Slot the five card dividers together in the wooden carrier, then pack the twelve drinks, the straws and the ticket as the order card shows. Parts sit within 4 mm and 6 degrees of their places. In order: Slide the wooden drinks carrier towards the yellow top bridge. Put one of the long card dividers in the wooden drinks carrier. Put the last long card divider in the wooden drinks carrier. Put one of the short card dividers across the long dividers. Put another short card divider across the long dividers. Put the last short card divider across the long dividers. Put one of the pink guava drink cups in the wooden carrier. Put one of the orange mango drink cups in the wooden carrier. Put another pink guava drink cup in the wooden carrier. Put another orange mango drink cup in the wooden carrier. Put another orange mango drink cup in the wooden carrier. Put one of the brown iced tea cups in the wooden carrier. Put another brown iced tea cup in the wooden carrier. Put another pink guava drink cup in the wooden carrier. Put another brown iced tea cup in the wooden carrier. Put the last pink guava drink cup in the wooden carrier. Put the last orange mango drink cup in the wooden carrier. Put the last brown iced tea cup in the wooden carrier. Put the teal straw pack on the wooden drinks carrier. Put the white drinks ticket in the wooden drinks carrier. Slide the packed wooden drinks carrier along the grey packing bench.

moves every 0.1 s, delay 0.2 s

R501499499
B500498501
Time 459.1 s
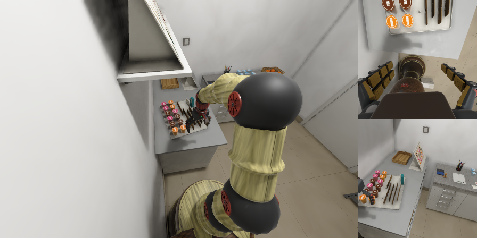C549 R532671372500600499595500532132e538538288

B500494502
R501498499 B500488505
B500482507
B500476510
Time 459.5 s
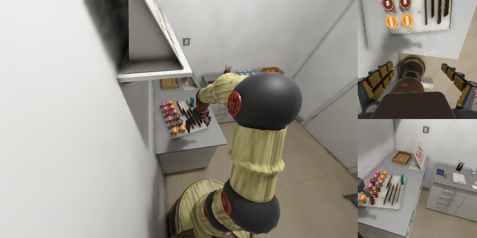C549 R533671372500600499595500532132e539538288

B501470512
B501464515
B501458517
B501453519
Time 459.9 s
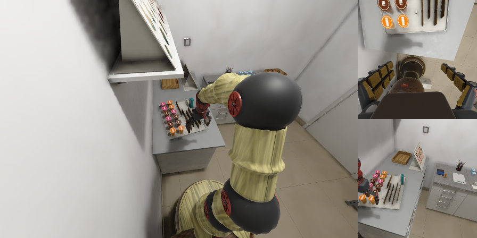C549 R533671372500600499595500532132e538538288

B501449520
B501444522
B501440524
B501436525
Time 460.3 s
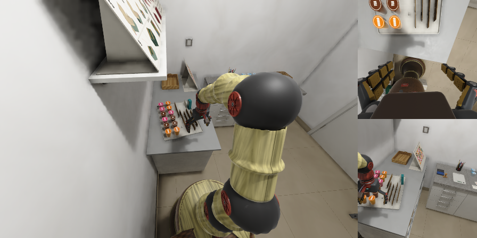C549 R533671372500600499595500532132e537538287

B502433526
B502431528
B502429529
B502427529
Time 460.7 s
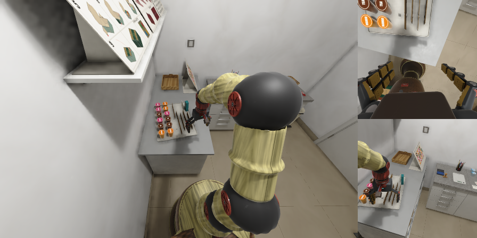C549 R532671372500600499595500532132e538538288

B502426530
B502425530
B502425530
B503426530
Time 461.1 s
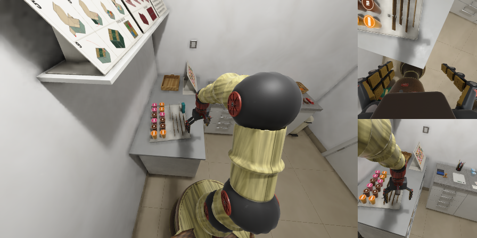C549 R532671372500600499595500532132e538538288

B503427529
B502428528
B501430528
B502433527
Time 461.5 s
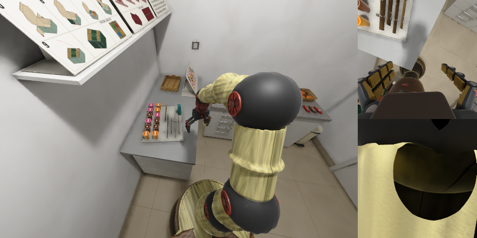C549 R532671372500600499595500532132e535538287

B502437526
B502440524
B501444522
B501448521
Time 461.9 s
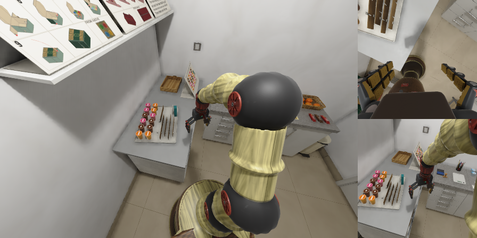C549 R532671372500600499595500532132e538539288

B501453519
B501458517
B500464514
B500469512
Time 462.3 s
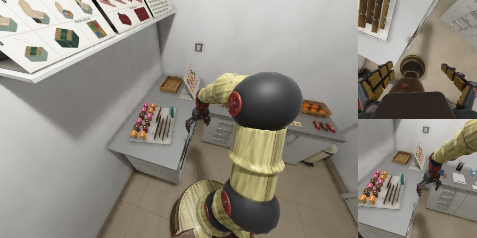C549 R532671372500600499595500532132e536538287

B500475510
B501481508
B500488505
B500494503
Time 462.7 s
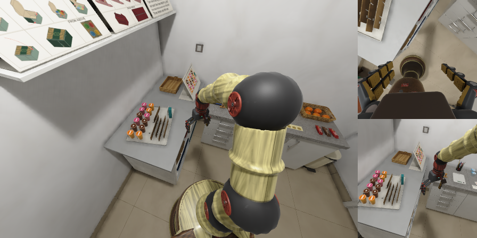C549 R532671372500600499595500532132e537538287

B501496502
B505494503
B510489506
B515483509
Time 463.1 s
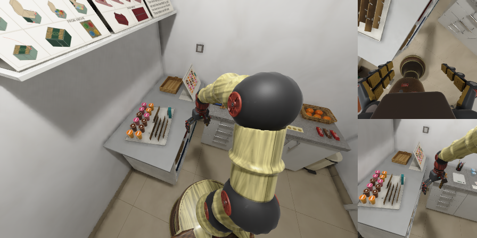C549 R532671372500600499595500532132e538538288

B520477512
B524472514
B528467517
B532463520
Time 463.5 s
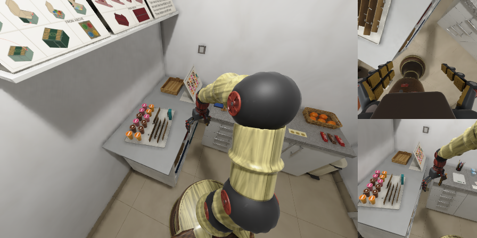C549 R533671373500600499595500532132e539539289

B536459522
B539455523
R501499500 B542452525
B545449527
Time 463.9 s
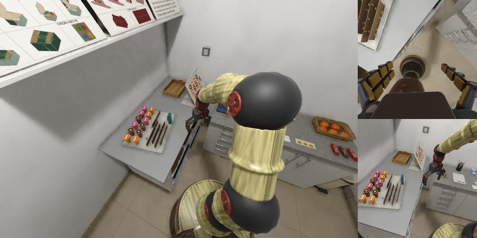C549 R532671373500600499595500532132e539538289

B546447528
B547446529
B548445529
B549445529
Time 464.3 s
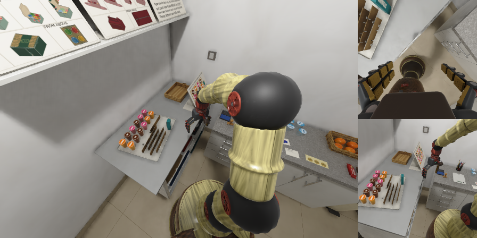C549 R532671372500600499595500532132e537539285

B548446529
B547447528
B545448527
B544450526
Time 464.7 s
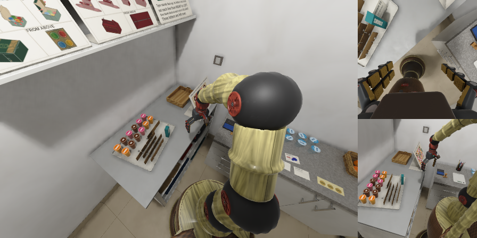C549 R532671372500600499595500532132e537538285

B541453525
B538456523
B535460521
B531464519
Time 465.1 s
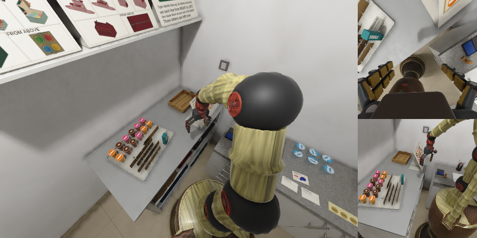C549 R532671372500600499595500532132e537538285

B527468517
B523473514
B518479511
B513485508
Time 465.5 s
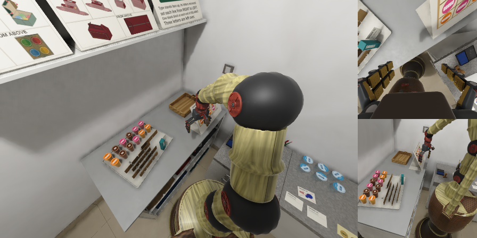C549 R532671371500600499595500532132e537538285

B508490505
hold
hold
hold
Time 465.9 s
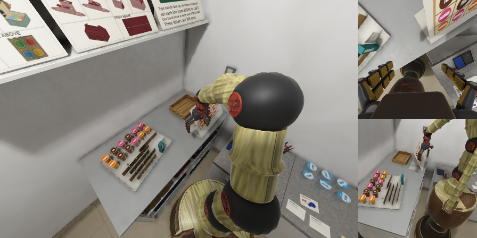C549 R532671371500600499595500532132e538538286

hold
hold
hold
hold
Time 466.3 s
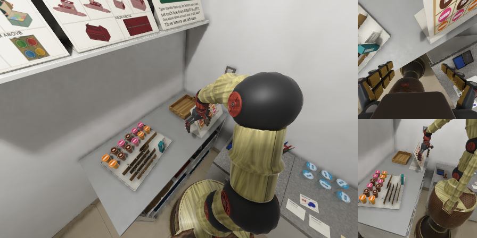C549 R532671372500600499595500532132e539538288

hold
hold
B506498500
B516494500
B525489500
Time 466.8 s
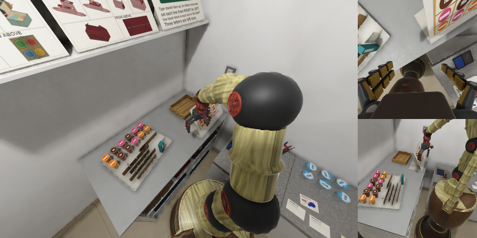C549 R532671372500600499595500532132e538538289

B530487500
B531487500
B527489500
B518492500
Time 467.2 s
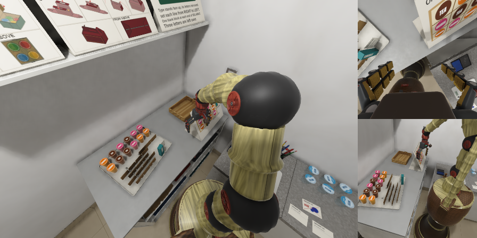C549 R532671373500600499595500532132e539539289

hold
hold
hold
hold
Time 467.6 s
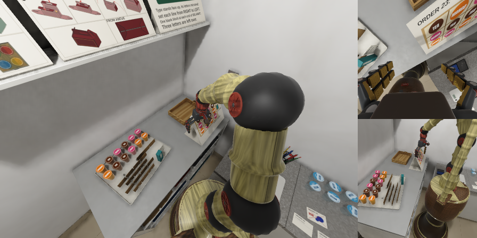C549 R533671370500600499595500532132e538538285

hold
hold
hold
hold
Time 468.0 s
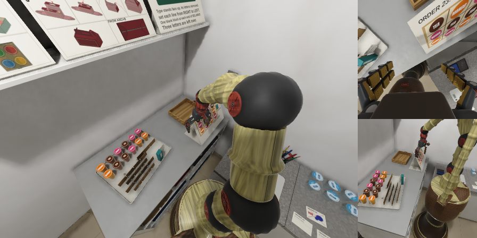C549 R532671372500600499595500532132e538538288

hold
hold
R500491500500500500460
R498481501500499500460
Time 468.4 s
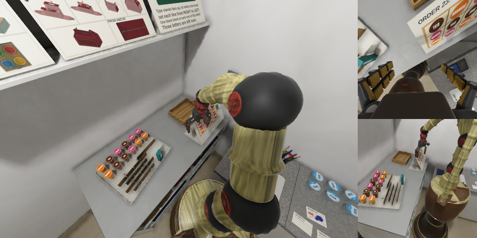C549 R532671372500600499595500532132e538538288

R490469505500498500460
R480464510500497500500
R467469518500495500460
R457481524500493500460
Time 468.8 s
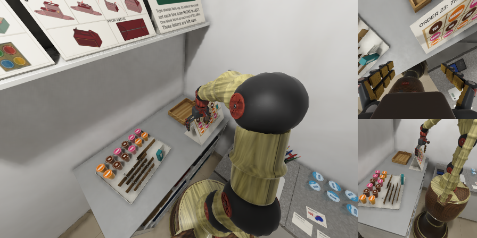C549 R529662374500600500594500534124e537537284

R452493528500491500460
R452500530500491501460
R456503533500491501460
R460504537500491501460
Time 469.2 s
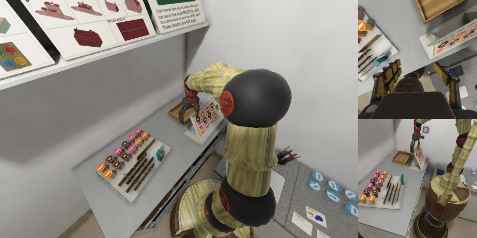C549 R512656384501600499590499544088e532539294

R467506542501490501460
R474506548501490501465
R483506552501490501500
R491506555501490501500
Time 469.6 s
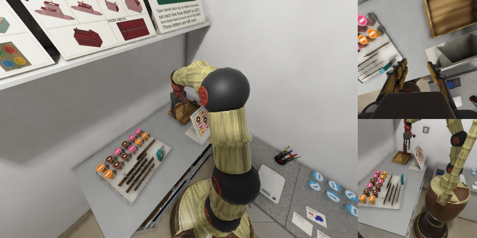C549 R498658397501600499584500554056e526545305

R499509555501491501500
R504513553501492501500
R505524548501493501500
R504534541502494501500
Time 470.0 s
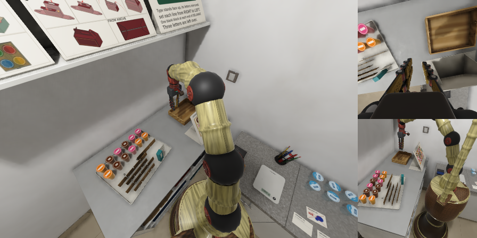C549 R492662422501600498575501566030e520561328

R504545532502495500500
R503549524502496500500
R503553516501497500500
R502554511
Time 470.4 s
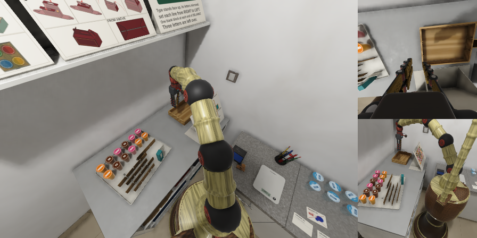C549 R493674436500600499570501571030e519573338

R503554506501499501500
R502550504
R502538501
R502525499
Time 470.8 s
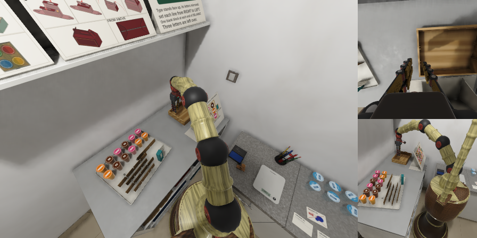C549 R493699442500600499568501574030e517589348

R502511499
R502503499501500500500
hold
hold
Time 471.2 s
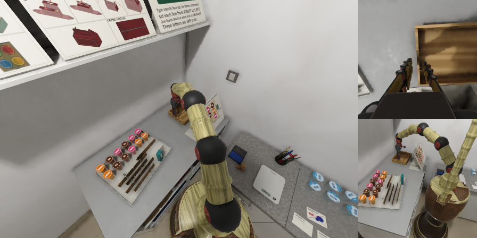C549 R493709442500600499568501574030e517592350

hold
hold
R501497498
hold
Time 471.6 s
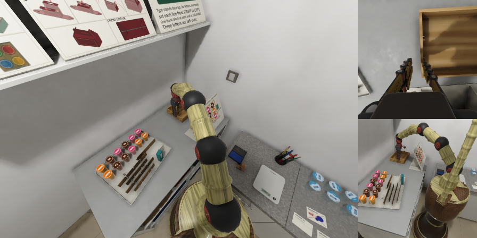C549 R494709442500600500568500574031e517592350

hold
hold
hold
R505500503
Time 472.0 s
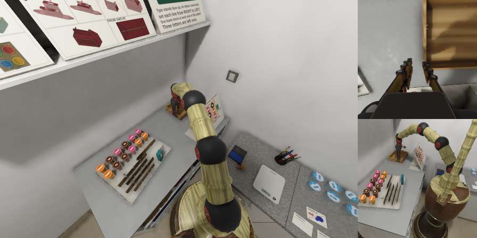C549 R494708442500600500568500574031e517592349

R509503507
R512508510
R511512511
R507517507
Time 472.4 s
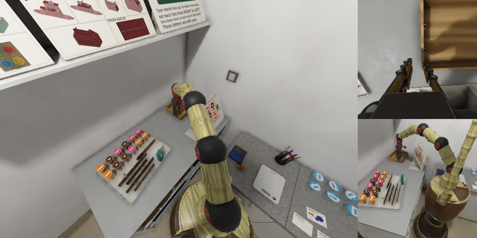C549 R496710445500600500568500574030e518595352

R503521502
R501519499
R501514498
R500507498
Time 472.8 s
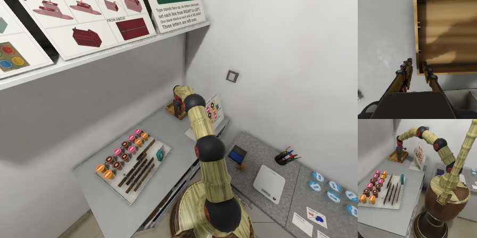C549 R498719447500600499568501574030e519602354

hold
hold
R501498499500500500470
R501498499
hold
